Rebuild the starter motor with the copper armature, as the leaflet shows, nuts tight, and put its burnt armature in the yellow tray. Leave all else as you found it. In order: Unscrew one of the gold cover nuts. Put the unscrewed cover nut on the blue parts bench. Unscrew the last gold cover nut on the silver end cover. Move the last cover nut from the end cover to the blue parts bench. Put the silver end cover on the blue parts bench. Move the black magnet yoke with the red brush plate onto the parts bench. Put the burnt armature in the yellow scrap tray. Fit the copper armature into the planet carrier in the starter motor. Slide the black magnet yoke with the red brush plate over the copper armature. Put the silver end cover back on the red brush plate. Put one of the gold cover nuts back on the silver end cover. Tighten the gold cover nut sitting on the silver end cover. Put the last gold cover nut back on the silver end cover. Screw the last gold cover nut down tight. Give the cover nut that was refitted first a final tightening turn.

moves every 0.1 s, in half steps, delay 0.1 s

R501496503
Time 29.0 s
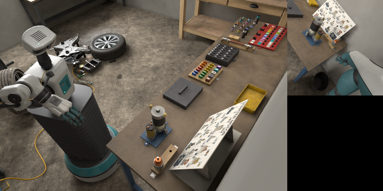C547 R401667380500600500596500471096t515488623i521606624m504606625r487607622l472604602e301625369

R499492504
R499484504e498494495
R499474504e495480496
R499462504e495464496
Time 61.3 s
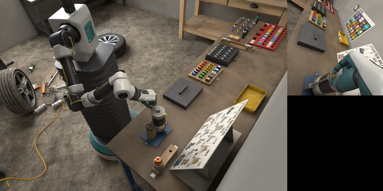C547 R492692411515599498586488549001t515535624i516558625m507545563r490542556l478541551e396684418

R494496500484396480500
R494496500485396471500
R492498497490396463500
R493498495495398458500
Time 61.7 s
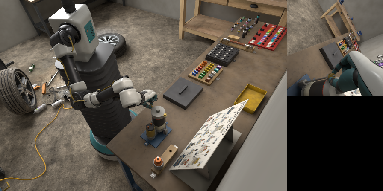C547 R492692411536593507516487598001t515535624i516558625m507545563r490542556l478541551e406675414

R495498496500416464500
R496496499501456479500
Rt499513495i503485494r500501499
hold
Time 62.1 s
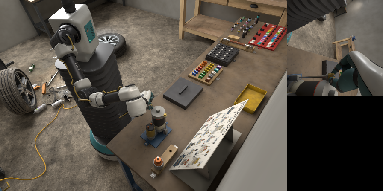C547 R492692410546586523476487596001t516535624i516558625m507545563r490542556l478541551e413672414

hold
R499494504498514506500t500507498i501492498
R501494504497532516500t500501500i499500500
R502494507499560527500t501498500i499502500
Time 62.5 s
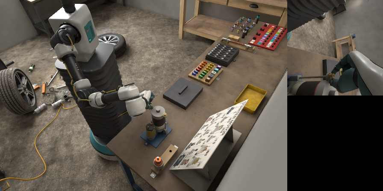C547 R492692410544588519483488598002t515534624i517558626m507545563r490543556l478541551e412673414

R504494508502586537500t501496500i499504500
R504494508508600537500t501496500
R504496506515604531500
R503496503519604524500t500499500i500501500m500500501r500499501
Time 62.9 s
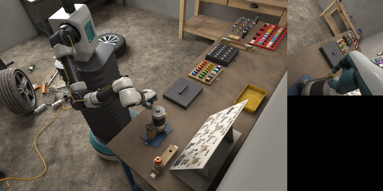C547 R492692411526597500546488588008t515530624i516562626m507545563r490543556l478541551e404677414

R503496503519604517500i500501500m500501503r500497503l501498503
R501496503518602510500m500499506r500498506l500498505
R501498504517604506500m500497506l500499504
R501498504512600502500m500498506r500500503l500500502
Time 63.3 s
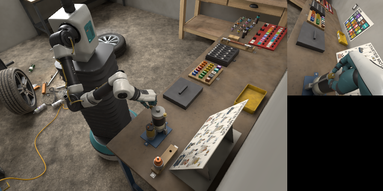C547 R492692410514599498595487530009t515530624i516563626m507545568r490540560l478539554e396683418

R501498504508594501500m500500505r500500502l500500503
R501498504504588499500r500500502l500500503
R501498504502588501500r500500502
R500498506502588501500m499500501r500500502l501500502
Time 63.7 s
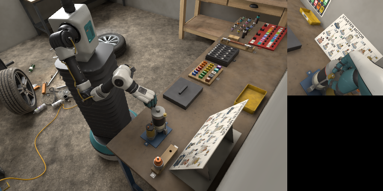C547 R492692410513599496592486463009t515530624i516563626m507544573r490540563l478539558e402695437

R498500506505590498500r500500502
R498500506508600494500m500500501r500500502
R498500506508610488500
R498500506507612481500
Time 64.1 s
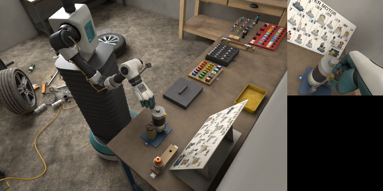C547 R492692410513599492546487412008t515530624i516563626m506544574r490540566l479539559e417698461

R497500508504612476500
R497500509498610470500
R498500512488608466500
R498502512480604466500
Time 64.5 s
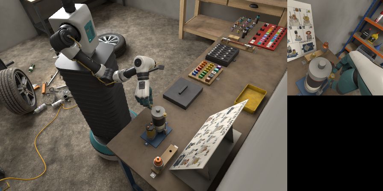C547 R492692411522595479465487407009t515530624i516563626m506544574r490540566l479539559e427693472

R501500511475594468500
R499498508482560479500
R499498504493524491500
hold
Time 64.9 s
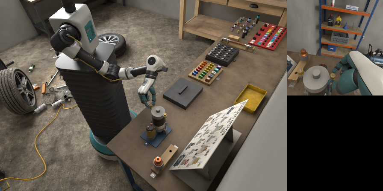C547 R492692411520586454420488442009t515530624i516563626m506544574r490540566l479539559e435687474

R497496501
R499496504t499504500i500494500
hold
R501496504500498500500t500504500i501493499
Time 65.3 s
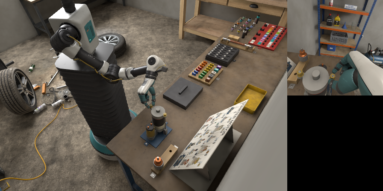C547 R492692411520586454419488442005t515532624i516560626m506544574r490540566l479539559e435687474

R499496502502496501500i501493499
R497496501502496501500t501504499i501493498m500500499
R497496501503492503500t501509497i502488496m500500497r500500497l500500498
R499496502504484506500t502514495i503485494
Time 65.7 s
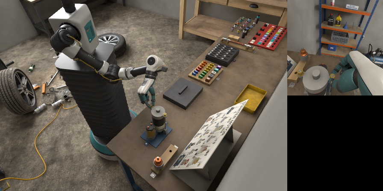C547 R492692411521587455421488440002t515533624i516557626m506544574r490540566l479539559e435687474

R498496499512456515500t501514495m500500497r500500497l501500497
R499494496521424526500m500500497r500500497
R500492494521402532500t501512496m500500497l501501498
R502494494514394534500m500500497r500500497l500500498
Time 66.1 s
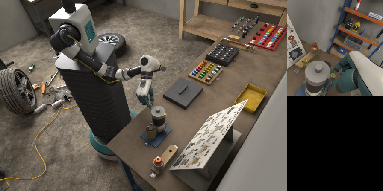C547 R492692411523594475453488413001t515535624i517557626m507544570r490540562l479539556e431691473

R501494498503390533500
R502494501496386530500m500500497r500501497l500500498
R502496501492388523500
R501496503492390518500m500500497r500501498l500501498
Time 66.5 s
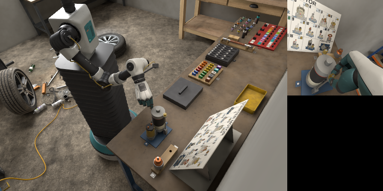C547 R492692410513599492533488407001t515534624i517557626m507544566r490541559l479540554e422696467

R499496502492398510500
R499496502494406504500m500501498r500501498l500501498
R499496504495412502500
R499496504496412501500
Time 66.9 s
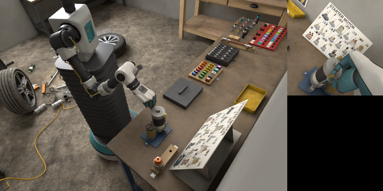C547 R492692410511599494588487454002t516534624i517557626m507545564r490542557l478541552e410698449

R497496503497412501500t501513496m500500499r499502499l500501499
R497496503496408501500
R497496503492404499500
R497496503487400495500
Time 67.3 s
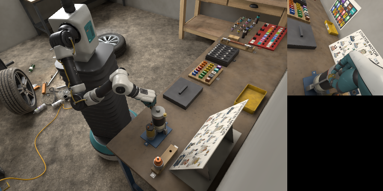C547 R492692411513599498597488519001t515535624i517557626m507545563r490543556l478542551e397688424

R495496502484398490500
R495496502484398486500
R494498500483396477500
R492498499485394469500
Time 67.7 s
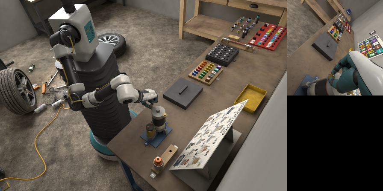C547 R492692411523597499557488581001t515534624i517557626m507545563r490543556l478542550e400679415

R491498497490398463500
R491500495496398456500
R495498496501424466500
R498498499501464484500
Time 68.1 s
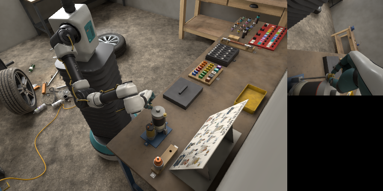C547 R492692411544588518485487598001t515535624i517557626m507545563r490543556l478542550e410674414

R497496501499490496500
hold
Rt502512496i501486495
R499496504499510504500t501506499i500493498
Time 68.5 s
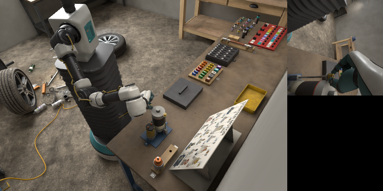C547 R492692411546586523475488596001t516534624i517557626m507545563r490543556l478542550e413672414

R501496504499524510500t500499500i501500500
R501494504498548523500t500498500i501502500
R504494508501576534500t500496500i500504500
R506494508506596538500t500496500
